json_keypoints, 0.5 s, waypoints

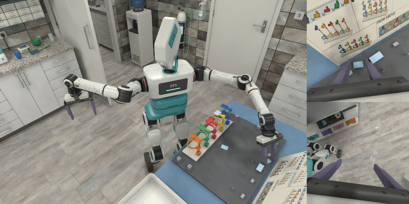R 171 -604 235, 0 0 -100, 0 -100 0, 128. L 689 406 37, 42 5 -91, 11 -99 0, 54. Base. Camera 1174 -387 1079, -75 18 -64, 27 96 -5
{"right": {"points": [170.6, -603.7, 354.7, 170.6, -529.7, 234.7, 170.6, -677.7, 234.7]}, "left": {"points": [638.7, 400.8, 145.7, 692.7, 369.5, 36.8, 684.9, 442.9, 36.9]}, "base": [0.0, 0.0, 0.000]}

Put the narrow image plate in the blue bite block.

{"right": {"points": [170.5, -603.7, 354.7, 170.5, -529.7, 234.7, 170.5, -677.7, 234.7]}, "left": {"points": [637.9, 400.6, 135.6, 690.4, 389.7, 27.0, 686.7, 423.2, 27.0]}}
